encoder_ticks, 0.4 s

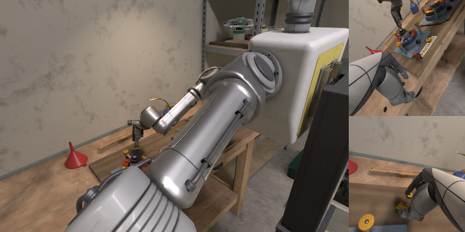R joints 70 -4 -96 65 29 -71 134, 636 232 94, 13 28 -95, 92 -40 0, 22, tips 14 24 134, 17 78 135, 7 47 80, -11 43 71. L joints -46 81 -7 106 -52 14 105, 295 505 94, 0 0 -100, -88 47 0, 22, tips 14 -24 134, 16 -78 135, 7 -46 80, -11 -43 71. Torso joints 934. Base. Camera -173 654 709, 67 -58 -47, -67 -74 -4
2839,2002,950,2783,2381,1235,3574,22,14,24,134,17,78,135,7,47,80,-11,43,71,1522,2969,1964,3257,1462,2205,3239,22,14,-24,134,16,-78,135,7,-46,80,-11,-43,71,934,0,0,2048

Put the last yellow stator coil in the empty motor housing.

2811,1975,935,2719,2367,1265,3578,22,14,24,134,16,78,135,7,47,80,-11,44,72,1523,2968,1964,3256,1462,2206,3239,22,14,-24,134,16,-77,135,7,-47,80,-11,-43,70,934,0,0,2048
